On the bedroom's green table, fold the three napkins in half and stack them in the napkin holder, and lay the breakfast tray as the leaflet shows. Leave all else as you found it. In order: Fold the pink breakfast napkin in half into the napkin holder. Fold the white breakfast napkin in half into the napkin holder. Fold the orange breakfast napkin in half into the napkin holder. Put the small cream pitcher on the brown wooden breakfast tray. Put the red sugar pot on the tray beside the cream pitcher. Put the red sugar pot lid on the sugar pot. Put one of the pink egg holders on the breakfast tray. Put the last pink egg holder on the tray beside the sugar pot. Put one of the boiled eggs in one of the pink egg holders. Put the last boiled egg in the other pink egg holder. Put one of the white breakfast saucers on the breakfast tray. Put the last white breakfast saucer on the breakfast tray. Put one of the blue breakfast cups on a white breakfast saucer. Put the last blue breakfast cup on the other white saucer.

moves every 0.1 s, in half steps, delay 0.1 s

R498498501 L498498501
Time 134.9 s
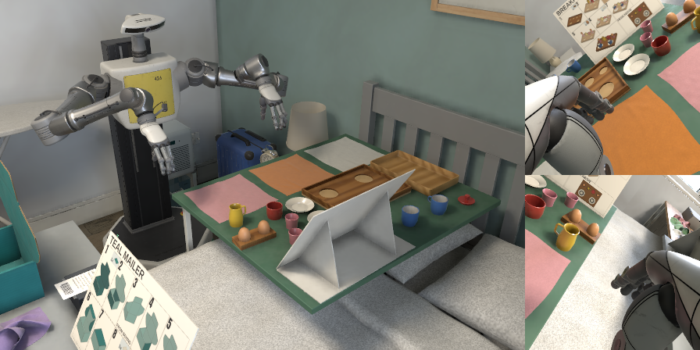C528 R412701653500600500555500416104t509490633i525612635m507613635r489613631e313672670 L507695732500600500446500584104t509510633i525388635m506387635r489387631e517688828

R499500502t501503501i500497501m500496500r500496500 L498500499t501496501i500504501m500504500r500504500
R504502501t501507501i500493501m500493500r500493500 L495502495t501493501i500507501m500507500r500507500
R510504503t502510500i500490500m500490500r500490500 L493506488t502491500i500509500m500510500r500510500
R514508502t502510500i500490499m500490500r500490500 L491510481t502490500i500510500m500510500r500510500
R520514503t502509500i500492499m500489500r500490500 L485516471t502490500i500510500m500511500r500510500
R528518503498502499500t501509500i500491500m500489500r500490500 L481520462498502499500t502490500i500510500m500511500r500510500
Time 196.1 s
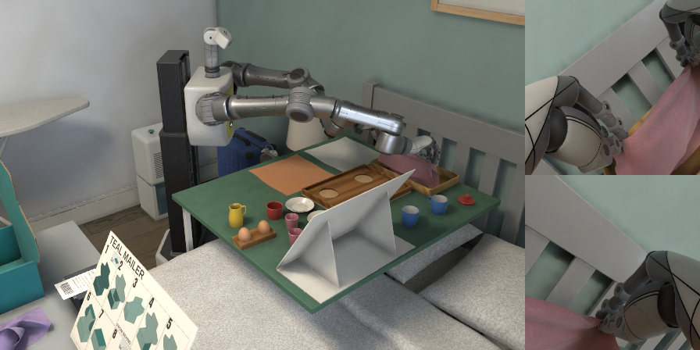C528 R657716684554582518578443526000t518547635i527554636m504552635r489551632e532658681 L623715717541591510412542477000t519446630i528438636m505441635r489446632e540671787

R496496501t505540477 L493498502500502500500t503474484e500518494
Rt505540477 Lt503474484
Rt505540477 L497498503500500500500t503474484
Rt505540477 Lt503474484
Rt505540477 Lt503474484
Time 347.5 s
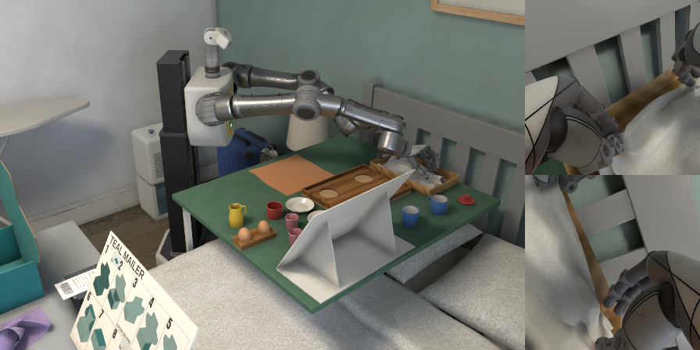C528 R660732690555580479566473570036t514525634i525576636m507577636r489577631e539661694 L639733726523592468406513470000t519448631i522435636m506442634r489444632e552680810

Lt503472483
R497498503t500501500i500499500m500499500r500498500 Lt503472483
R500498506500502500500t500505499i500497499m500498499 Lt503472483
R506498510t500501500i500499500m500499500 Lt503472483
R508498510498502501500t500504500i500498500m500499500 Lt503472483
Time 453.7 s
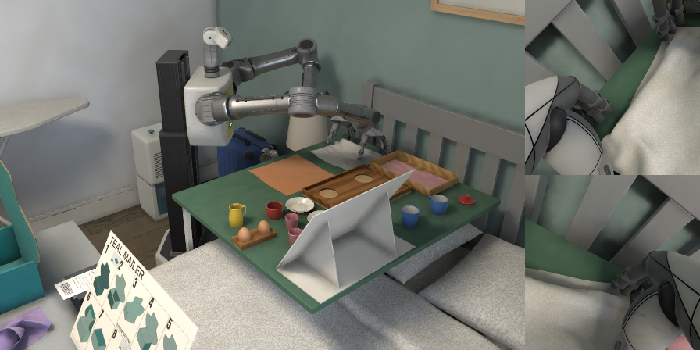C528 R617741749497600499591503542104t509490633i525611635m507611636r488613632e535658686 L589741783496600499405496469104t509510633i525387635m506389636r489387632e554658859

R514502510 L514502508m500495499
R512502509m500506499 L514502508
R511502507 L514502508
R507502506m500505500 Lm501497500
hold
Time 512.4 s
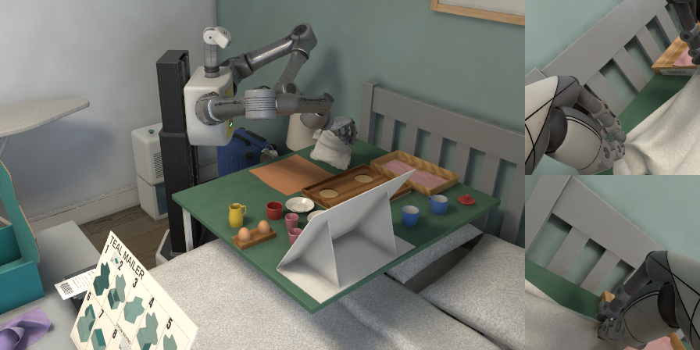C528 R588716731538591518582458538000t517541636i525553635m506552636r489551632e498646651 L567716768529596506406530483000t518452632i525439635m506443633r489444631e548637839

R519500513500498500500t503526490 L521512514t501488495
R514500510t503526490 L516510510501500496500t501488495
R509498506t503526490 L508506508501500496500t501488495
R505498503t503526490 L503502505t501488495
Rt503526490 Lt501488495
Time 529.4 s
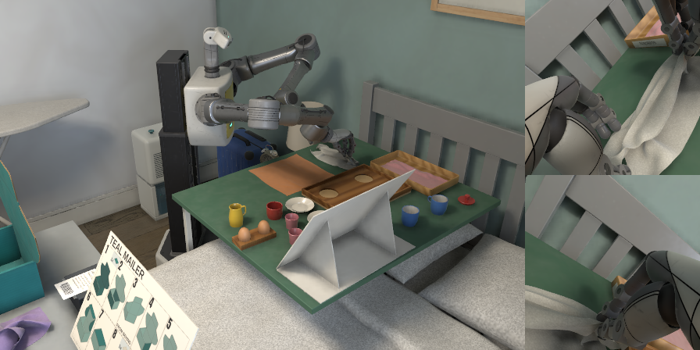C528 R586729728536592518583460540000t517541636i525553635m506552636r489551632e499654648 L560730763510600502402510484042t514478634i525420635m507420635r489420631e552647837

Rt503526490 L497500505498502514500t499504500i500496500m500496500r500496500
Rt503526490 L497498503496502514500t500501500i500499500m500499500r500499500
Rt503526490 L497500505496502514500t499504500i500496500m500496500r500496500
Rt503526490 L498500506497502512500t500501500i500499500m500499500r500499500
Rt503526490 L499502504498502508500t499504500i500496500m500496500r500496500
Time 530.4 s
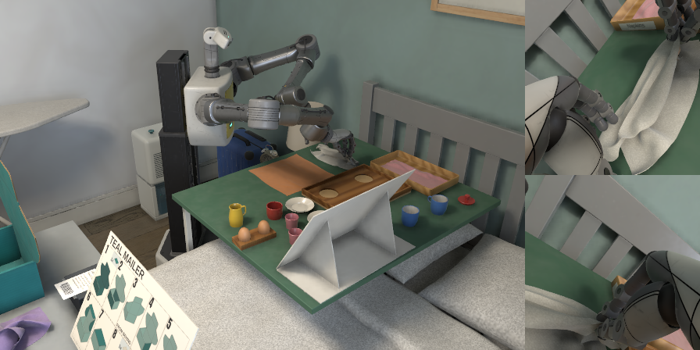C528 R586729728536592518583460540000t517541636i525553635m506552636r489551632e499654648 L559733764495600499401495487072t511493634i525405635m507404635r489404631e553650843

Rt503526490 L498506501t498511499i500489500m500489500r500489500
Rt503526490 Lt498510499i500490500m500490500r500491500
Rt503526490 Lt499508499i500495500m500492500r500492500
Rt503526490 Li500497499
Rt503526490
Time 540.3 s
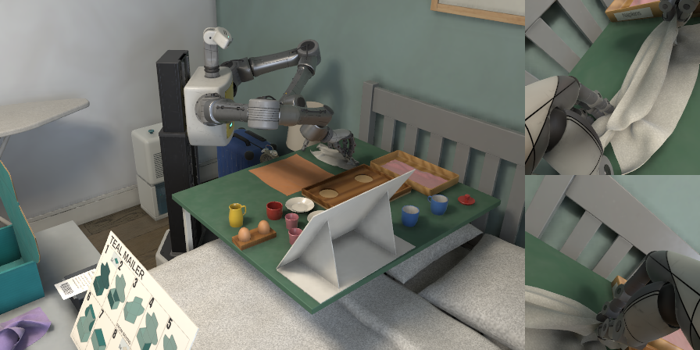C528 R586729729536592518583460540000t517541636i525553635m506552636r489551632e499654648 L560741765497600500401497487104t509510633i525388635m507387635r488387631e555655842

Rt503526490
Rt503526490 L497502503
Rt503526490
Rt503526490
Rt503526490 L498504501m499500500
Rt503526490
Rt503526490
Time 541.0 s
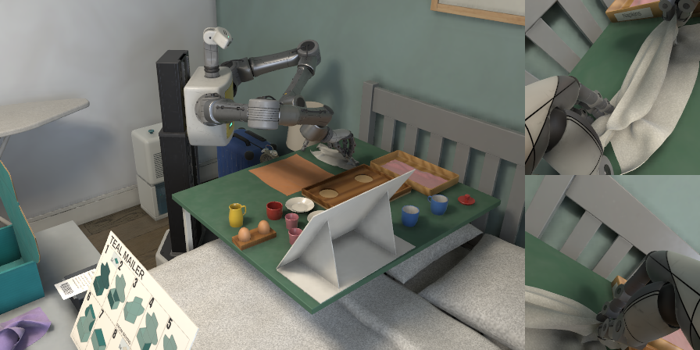C528 R586729729536592518583460540000t517541636i525553635m506552636r489551632e499654648 L560741765497600500401497487104t509510633i525388635m507387635r488387631e555655842

Rt503526490
Rt503526490 Lm499501501
Rt503526490
Rt503526490
Rt503526490
Rt503526490
Rt503526490
Rt503526490 L499502504
R499498502t503526490 L501502504
R501498502t503526490 L503502505
R505498505t503526490 L508502510
R506500508t503526490 L511504513
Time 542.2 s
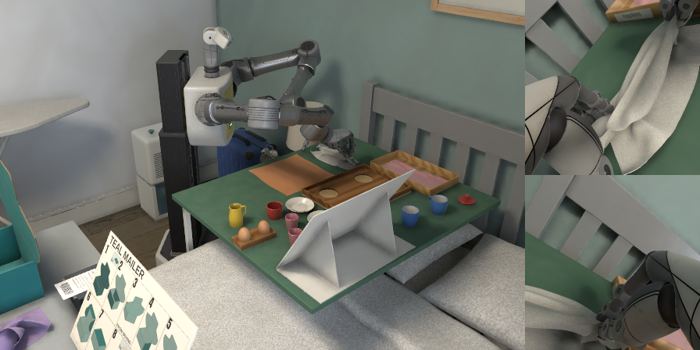C528 R586729729536592518583460540000t517541636i525553635m506552636r489551632e499654648 L561741765497600500401497487104t509510633i525388635m507389635r488387631e555655843

R508500508t503526490 L515504514
R508498508t503526490 L517504515m499495500
R508498508t503526490 L516504517
R508500508t503526490 L516504517m499492500
R509500506t503526490 L517504515m498491500
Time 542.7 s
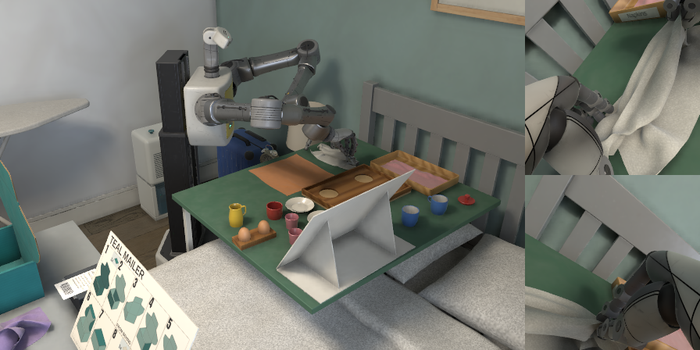C528 R588729730536592518583460540000t517541636i525553635m506552636r489551632e502654650 L565741768497600500401497487104t509510633i525388635m507392636r488387631e555656846

R509498506t503526490 L517504515m498490500
R508498508t503526490 L517504515m498490499
R508498508t503526490 L516504517m498490499
R508500508t503526490 L516504517
R506498508t503526490 L515504514
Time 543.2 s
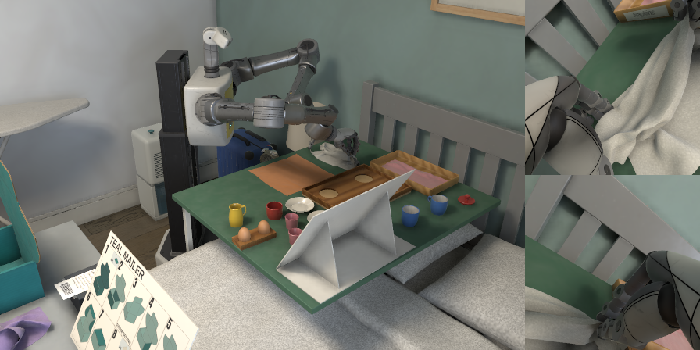C528 R591729732536592518583460540000t517541636i525553635m506552636r489551632e504654651 L569741771497600500401497487104t509510633i525388635m506386636r488387631e555656850

R507498506t503526490 L515504514
R509498506t503526490 L517504515m499495499
R508500508t503526490 L517504515m499496499
R508500508t503526490 L515504514
R505498505t503526490 L511502513m499496499
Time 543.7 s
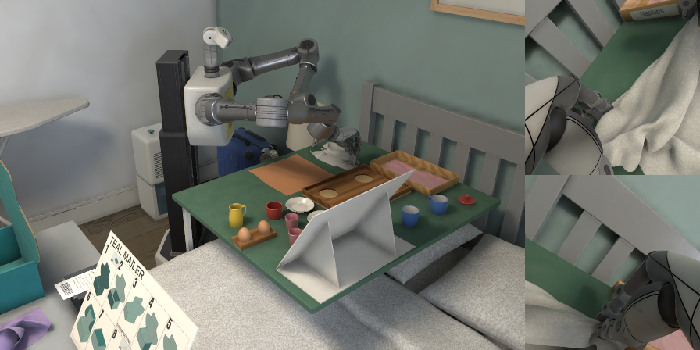C528 R593729733536592518583460540000t517541636i525553635m506552636r489551632e507655653 L573741773497600500401497487104t509510633i525388635m506386635r488387631e555657853

R503498505t503526490 L508502510m499497500
Rt503526490
R499498502t503526490 L501502504m499498500
Rt503526490 Lm499498500
Rt503526490
Rt503526490 Lm499499500
Rt503526490
Rt503526490 Lm499499500
Rt503526490 Lm499499500
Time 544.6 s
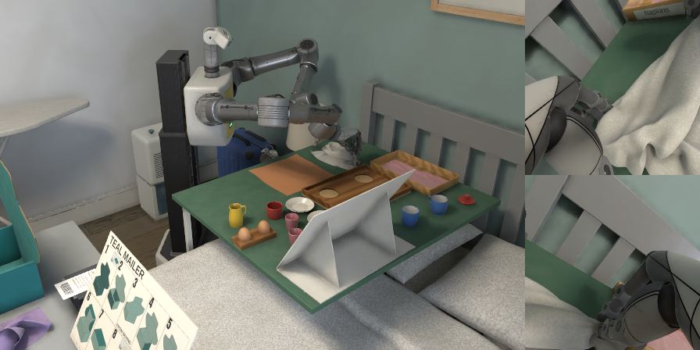C528 R594729734536592518583460540000t517541636i525553635m506552636r489551632e507655653 L575741774497600500401497487104t509510633i525388635m507386635r488387631e554657855

Rt503526490
Rt503526490 Lm499500500
Rt503526490 Lm499500501
Rt503526490
Rt503526490
Rt503526490 Lm499500500
Rt503526490
Rt503526490 Lm498501500
Rt503526490
Rt503526490
Rt503526490
Rt503526490 Lm499501501
Rt503526490
Rt503526490
Rt503526490 Lm499502501
Rt503526490
Rt503526490
Rt503526490
Rt503526490
Rt503526490
Rt503526490
Rt503526490
Rt503526490 Lm498502500
Rt503526490
Rt503526490
Rt503526490
Rt503526490 Lm499503501
Rt503526490
Rt503526490
Rt503526490
Rt503526490
Rt503526490
Rt503526490
Rt503526490
Rt503526490
Rt503526490
Rt503526490
Rt503526490
Rt503526490
Rt503526490
Rt503526490
Rt503526490
Rt503526490
Rt503526490
Rt503526490 Lm498504501
Rt503526490
Rt503526490 L499502504e500500500
R501498502t503526490 L500502506e499498502
R503500505t503526490 L506502510e499500504
R506500508t503526490 L511504513
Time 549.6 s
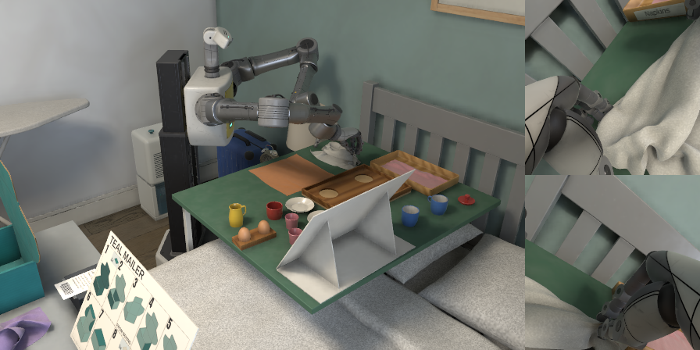C528 R595729734536592518583460540000t517541636i525553635m506552636r489551632e507655654 L576741775497600500401497487104t509510633i525388635m506390636r488387631e554656855

R506500508t503526490 L512504516m499501501
R509502506t503526490 L514504518m499498501
R509502506t503526490 L516504519m498495500
R509502506t503526490 L516504517m498493500
R509500506t503526490 L516506517m498491499
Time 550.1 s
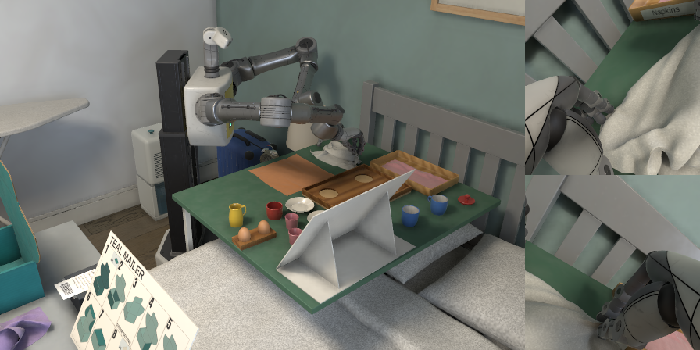C528 R597730735536592518582460540000t517541636i525553635m506552636r489551632e510655655 L579741778497600500401497487103t509510633i525388635m506394636r488387631e554656858

R507502506t503526490 L516506517m498490499
R509502506t503526490 L516504517m498488499
R509502506t503526490 L516504517m499488499
R509500506t503526490 L516504517m499490499
R507500506t503526490 L516504517m499491499
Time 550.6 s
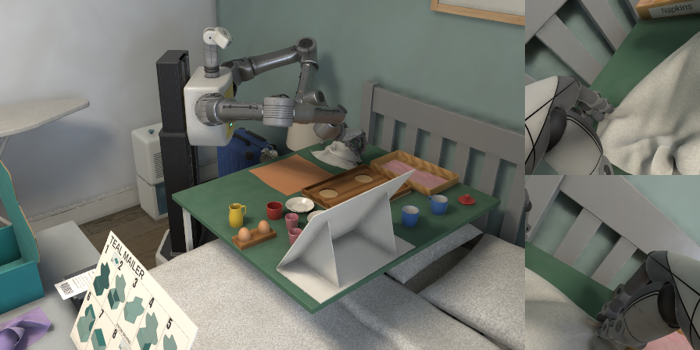C528 R600731736536592518583460540000t517541636i525553635m506552636r489551632e512656657 L584741781497600500401497487104t509510633i525388635m506387635r488387631e553657861

R507500506t503526490 L514504516m499493499
R509502506t503526490 L514504516
R509502506t503526490 L516504517
R508502508t503526490 L516502517m499496500
R508500508t503526490 L517502515m499497500
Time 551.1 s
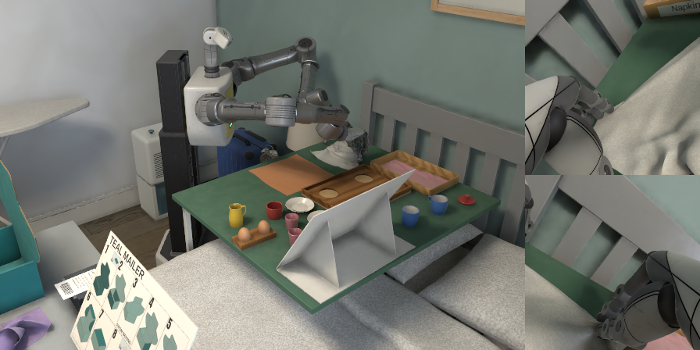C528 R602731738536592518583460540000t517541636i525553635m506552636r489551632e514656659 L588741784497600500401497487104t509510633i525388635m506384635r488387631e553657864

R507500506t503526490 L515504514
R507500504t503526490e513494514 L514504516m499498500e498500506
R509500506t503526490e513494514 L516504517
R506500508t503526490 L515504514
R503502505t503526490 L509504513
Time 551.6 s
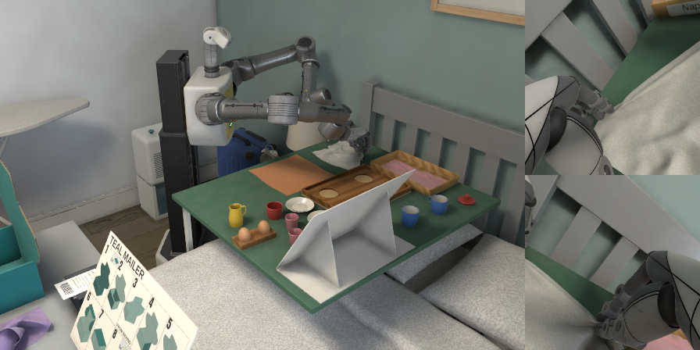C528 R605732739536592518583460540000t517541636i525553635m506552636r489551632e516656661 L592741787497600500401497487104t509510633i525388635m507387635r488387631e552656866

Rt503526490
Rt503526490 Lm498496499
Rt503526490
Rt503526490
Rt503526490
Rt503526490
Rt503526490
Rt503526490 Lm498497500
Rt503526490
Rt503526490
Rt503526490 Lm497497500
Rt503525490 Lm497497501
Rt503525490
Rt503526490
R499498502t503525490
Rt503525490
Rt503525490
Rt503525490
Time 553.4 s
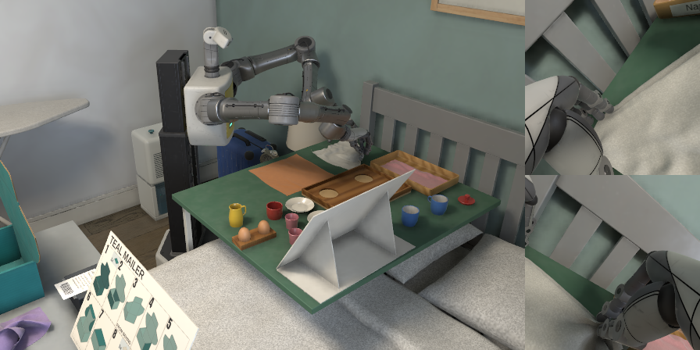C528 R605732739536592518583460540000t517541636i525553635m506552636r489551632e516656661 L592741787497600500401497487104t509510633i525388635m507387635r488387631e552657866

Rt503526490 Lm498497499
Rt503526490
Rt503525490
Rt503525490
Rt503525490 Lm498498500
Rt503526490
Rt503526490
Rt503525490
Rt503525490
Rt503525490
Rt503526490
Rt503526490
Rt503526490
Rt503525490 Lm497498501
Rt503525490
Rt503525490
Rt503526490
Rt503526490 Lm498498500
Rt503525490
Rt503525490
Rt503526490
Rt503526491
Rt503525490
Rt503525490 Lm498499499
Rt503525490
Rt503525490
Rt503525490
Rt503525490
Rt503525491
Rt503525491 Lm498499501
Rt503525490
Rt503525490
Rt503525490
Rt503525490
Rt503525490
Rt503525490
Rt503525491
Rt503525491
Rt503525490 Lt500497501i500503501m499500501r500501500
Rt503525490 L498502506t501493501i500507501m500504500r500504500
Rt503525490 L498500506t501491501i500509501m500508500r500507500
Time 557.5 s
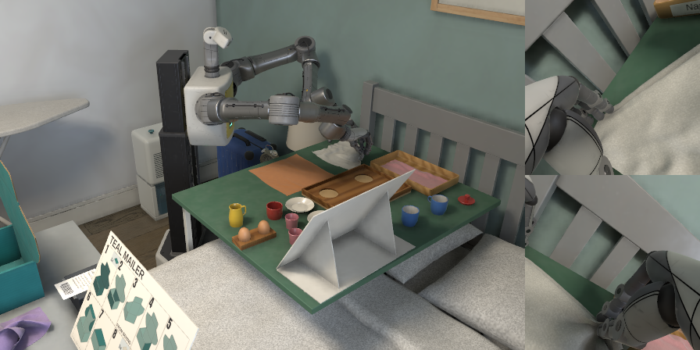C528 R605732739536592518583460540000t517541636i525553635m506552636r489551632e516656661 L592741787497600500401497487104t509509633i525389635m507387635r488388631e552657867

R498498501501500498500t503525490 L497494503499496502500t502490500i500510500m500511500r500510500
R498498499501500496500t503525490 L496486501t502491499i500510499m499513500r500510500
R496500499501500496500t503525490 L494480498499494502500t501493499i500508499m500511500r500510500
R496502501501502496500t503525491 L494476498499494502500t500492500i500504500m500504500r500506500
R498502501502500494500t503525491 L492480492500494500500t500498500r500500499
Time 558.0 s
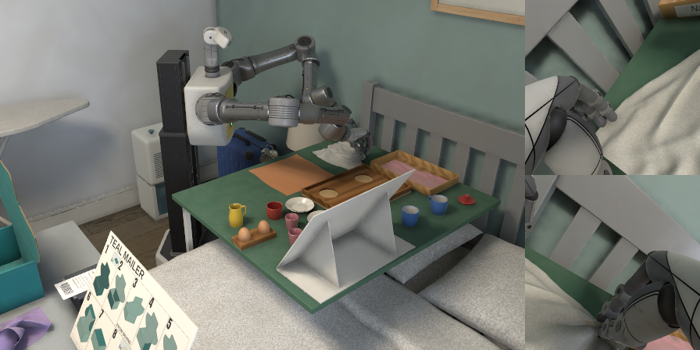C528 R605732739538591518582458540000t517541636i525553635m506552636r489551632e516659659 L592739787496600499401496484073t511494633i525405635m507403635r489403631e552654866

R498502501503500495500t503525490 L491486487502492499500t500498500i500502500m500501500r500501500
R498500501503500497500t503525490 L488492484502490499500t500501500i500500499m500502500
R498500501501500496500t503525490 L486494482501488498500t500501500i500499500
R498500501501498496500t503525490 L484496481501490498500
R496500501501498496500t503525490 L486496482501490498500
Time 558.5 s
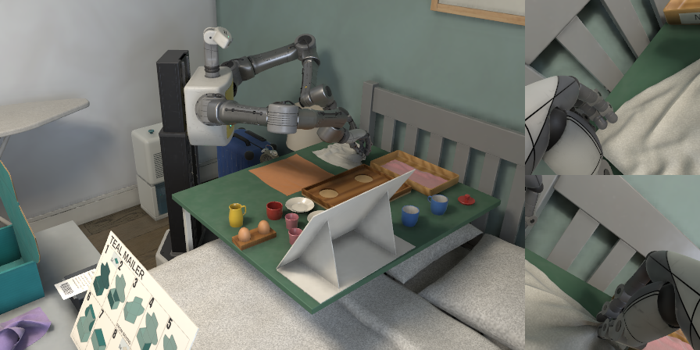C528 R605733739541589520580454539000t517541636i525553635m506552636r489551632e515663657 L589736783497600500403497475071t512492634i525405635m507405635r489405631e553653860

R498500501t503525491 L487494480501490498500
R498500501501500496500t503525491 L486494482501490498500e503496466
R498500501503500497500t503525490 L486496482501490498500e502496468
R498500499503500497500t503525490e498522493 L488498482500490500500e504500470
R498500501501498496500t503525490e498524493 L488500482500490500500
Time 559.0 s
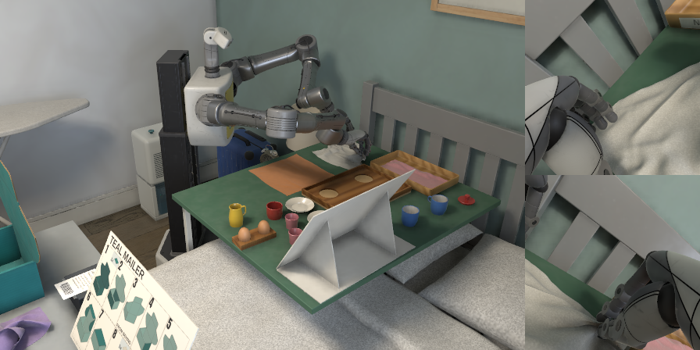C528 R605733739543588522578452539000t517541636i525553635m506552636r489551632e513667655 L586735778499600500406499466071t512492634i525405636m507405635r489405631e553652852

R498502501501498496500t503525490e498530493 L487502486501492498500
R498502501502500494500t503525490e498532493 L486508490501494498500
R498500501503500495500t503525490e498534493 L489510493500494500500
Rt503525491e499530496 L492510498
R498500501501500498500t503525491 L494506498500498500500
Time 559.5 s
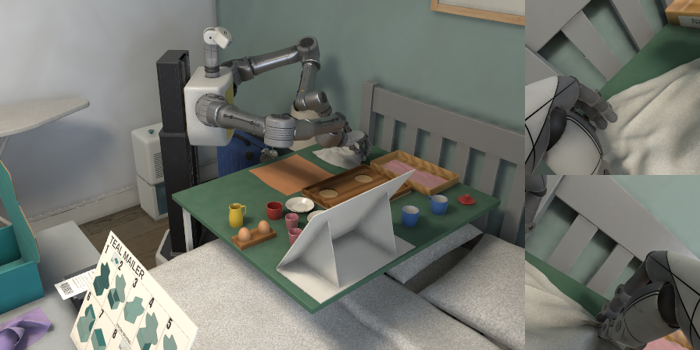C528 R605734739546585523576448538000t517541636i525553635m506552636r489551632e512674653 L584737774499600500408499460071t512492634i525405636m507405635r489405631e554653847

Rt503525490 L496502501
R498498501501500498500t503525490
Rt503525490
Rt503525490
R499498504t503525490
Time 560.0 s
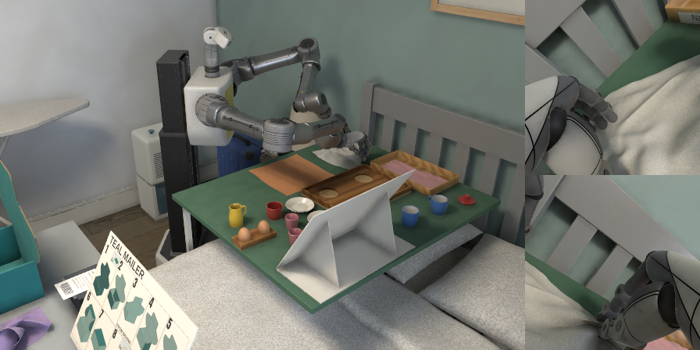C528 R605734739547585524576447538000t517541636i525553635m506552636r489551632e511675652 L583738774499600500409500459071t512492634i525405636m507405635r489405631e554653847

Rt503525490
Rt503525491 L498498501
R498498501t503525491 L494500498
Rt503525490 L491500496
Rt503525490 L491502496
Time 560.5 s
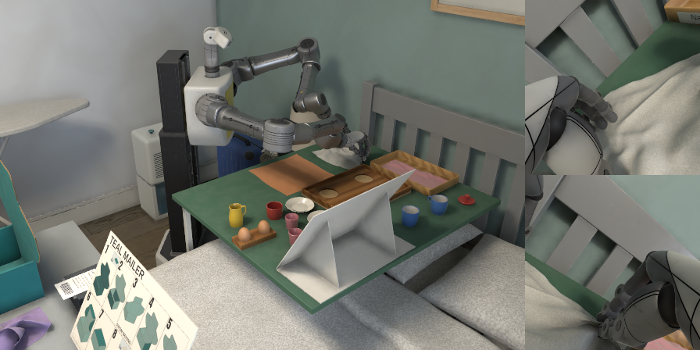C528 R605734739547585524576447538000t517541636i525553635m506552636r489551632e511675652 L582738774499600500409499459071t512492634i525405636m507405635r489405631e554654846

Rt503525490 L492506498501500498500
Rt503525490 L496508501
Rt503525490 L498508501
Rt503525490 L498506501
Rt503525491
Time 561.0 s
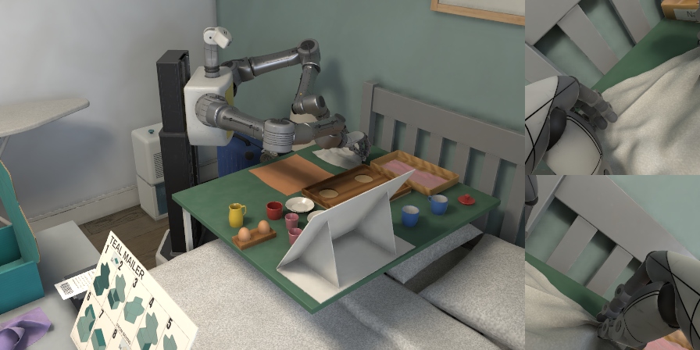C528 R605734739547585524576447538000t517541636i525553635m506552636r489551632e511675652 L582740773500600500409500459071t512492634i525405636m507405635r489405631e555655845

Rt503525491
Rt503525490
Rt503525490
Rt503525490
Rt503525490
Rt503525490 L499504502498502501500
Rt503525490 L499506504
Rt503525491 L499502504498500501500
Rt503525491
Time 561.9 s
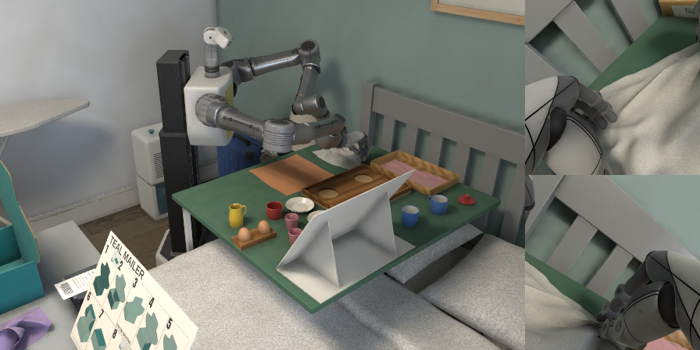C528 R605734739547585524576447538000t517541636i525553635m506552636r489551632e511675652 L582741773499600499408499460071t512492634i525405636m507405635r489405631e555656846

Rt503525490 L498500501
Rt503525490
Rt503525490
Rt503525490 L498502501
Rt503525490
Rt503525491 Lt500498500i500502500m500503500r500502500
Rt503525491 L496502499t500495500m500501500r500505500
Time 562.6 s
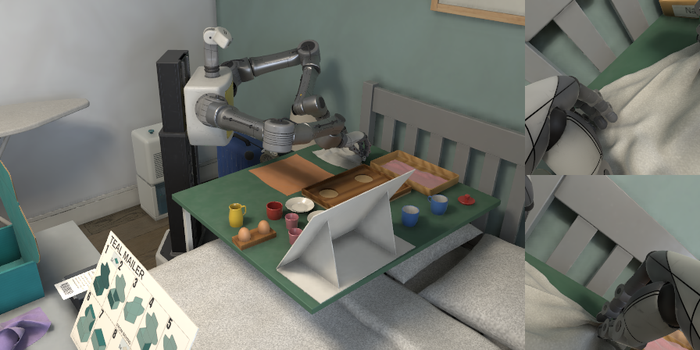C528 R605734739547585524576447538000t517541636i525553635m506552636r489551632e511675652 L582742773499600499408499460071t512492634i525405636m507405635r489405631e555656846

Rt503525490 L494502498t500499500i500500499r500501500
Rt503525490 L492502498t500497500i500503500m500504500r500502500
Rt503525490 L492502500t501496500i500506500r500504500
Rt503525490 L490502499m500500501
Rt503525490 L490502497t501496500i500505500r500505500
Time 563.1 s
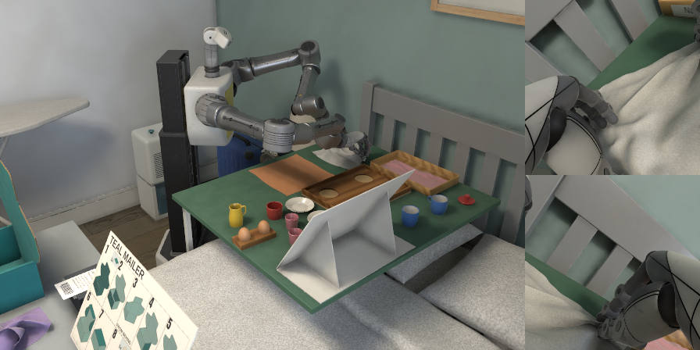C528 R605734739547585524576447538000t517541636i525553635m506552636r489551632e511675652 L581742773500600499408499460063t513486634i525410635m507403635r489411631e555656845

Rt503525490 L490502497t501497500i500505500r500504500
Rt503525491 L492504500t501487499i500507500m500506500r500501500
Rt503525491 L492504500499500504500t502472494i499515498m500513499
Rt503525490 Lt504461488i498521495m500519498r500501500
Rt503525490 L494502498t503469489i499520495m500521498r500504500
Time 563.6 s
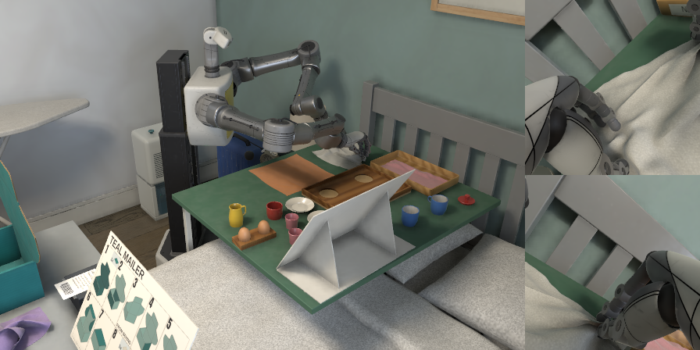C528 R605734739547585524576447538000t517541636i525553635m506552636r489551632e511675652 L579742772499600499408499460024t518458629i524428633m506408634r489414631e555656845

Rt503525490 Lt500485495m500516498r500507500
Rt503525490 Lt497501503i500504501m500509500r500509500
Rt503525490 Lt497508505i500502501m500503501r500510500
Rt503525490 Lt497510505i500501501m500501501r500508500
Rt503525491 Lt497510504i500499501m500501501r500507500
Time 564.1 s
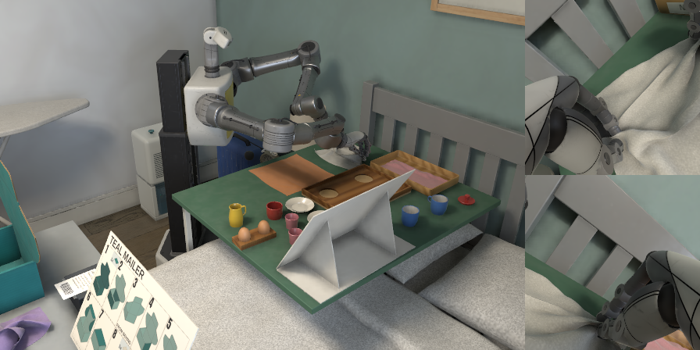C528 R605734739547585524576447538000t517541636i525553635m506552636r489551632e511675652 L579742772498600499408498460009t518454629i524436633m507423634r489427631e555657845

Rt503525491 L497500503t498508503i500497501
Rt503525490 Lt498506502
Rt503525490 Li501498501
Rt503525490 Lt498511502i501493501m500503501r500495500
Rt503525490 Lt498513501i501490501m500500501r500491500
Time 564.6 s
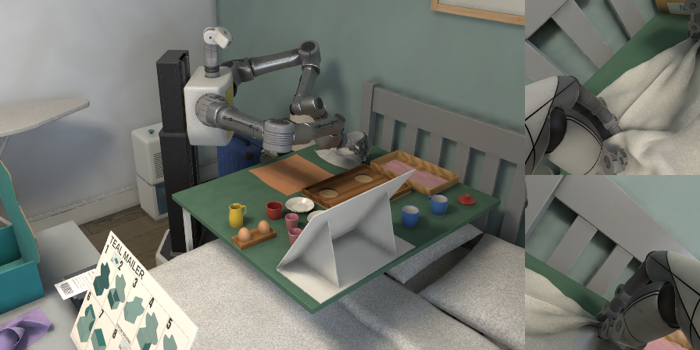C528 R605734739547585524576447538000t517541636i525553635m506552636r489551632e511675652 L579742772498600499408498460021t516465633i525432634m507423635r489430631e555656845

Rt503525490 Lt498515501i500485501m499496501r500489500
Rt503525490 Lt498510500i500487500m499493501r500491500
Rt503525491 Li500488500m499493501
Rt503525491 Li500491500m500493501
Rt503525490
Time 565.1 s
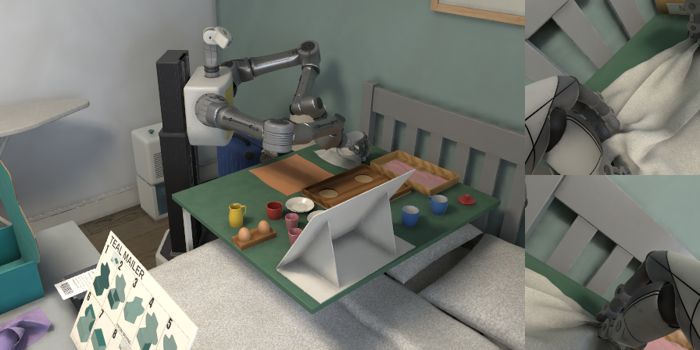C528 R605734739547585524576447538000t517541636i525553635m506552636r489551632e511675652 L579742772498600499408498460046t514480634i525416635m506420635r489417632e555656845

Rt503525490 Li500496501m500494501
Rt503525490 Li500498501m500494501
Rt503525490
Rt503525490 Li501499500m500496501
Rt503525490
Rt503525491 Lm500498501
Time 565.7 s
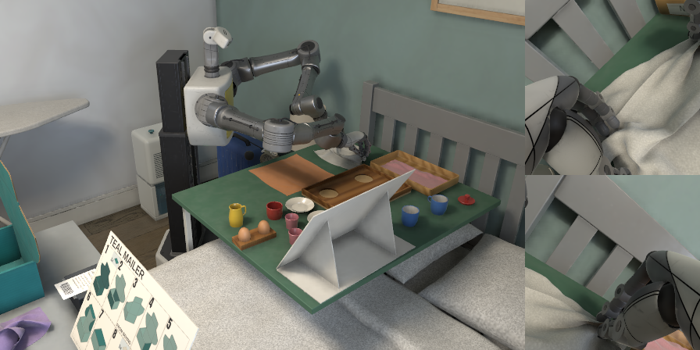C528 R605734739547585524576447538000t517541636i525553635m506552636r489551632e511675652 L579742772499600499408498460048t513481634i525416636m506416635r489417632e555656845

Rt503525491 Li500500501
Rt503525490
Rt503525490 Li500501500
Rt503525490 Li500501500m500499501
Rt503525490
Rt503525490
Rt503525490 Li500501500
Rt503525491 Lm501499501
Rt503525491 Li500502500
Rt503525490
Rt503525490 Lm500500501
Rt503525490 Li500502500
Rt503525490
Rt503525490
Rt503525490
Rt503525491
Rt503525491
Rt503525490 Lm500499500
Rt503525490 Li499501499m499500500
Rt503525490 Lm499500500
Rt503525490 Lm500500501
Rt503525490 Li500499500m501500500
Rt503525490
Rt503525491 Lm500501500
Rt503525491
Rt503525490 L499498502500500500500i501499501m500501501
Rt503525490 L499496502
Rt503525490 L500494500501500498500
Rt503525490
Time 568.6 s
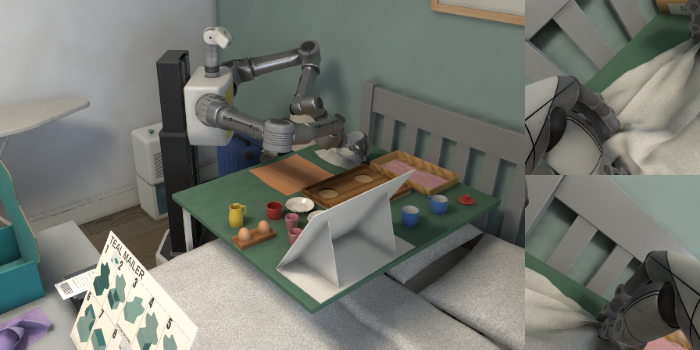C528 R605734739547585524576447538000t517541636i525553635m506552636r489551632e511675652 L579741772499600500408499460047t513481634i525418636m507418636r489417632e555656844

Rt503525490
Rt503525490
Rt503525491 Li500502499m500502499r500501500
Rt503525491 L499496502t501497500i500504499m500503499r500504500
Rt503525490 L499494504501500498500t500496500i499503500r500507500
Rt503525490 L497494503t500501500i500499500m500500501r500502500
Rt503525490 Lt500499500i500502500m500503500r500502500
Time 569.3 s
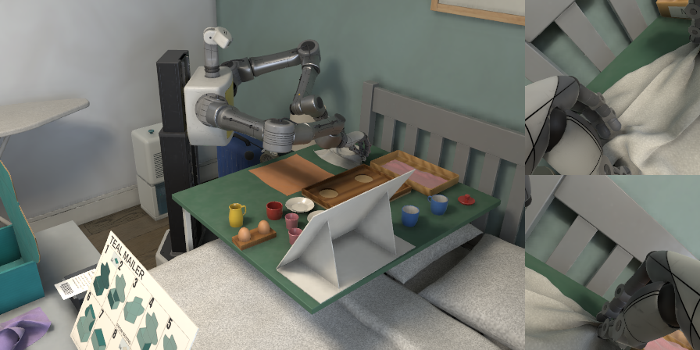C528 R605734739547585524576447538000t517541636i525553635m506552636r489551632e511675652 L579740772500600500408500460041t514478634i525421635m507421635r489422632e555655844

Rt503525490 Lt501496500i500504500m500504500r500502500
Rt503525490 L499498502t501496500m500504500
Rt503525490 Lt500499500i500499500m499500500
Rt503525491 Lt500494499i500503499m500502499
Rt503525491 Lt500499500i500501500m500501500
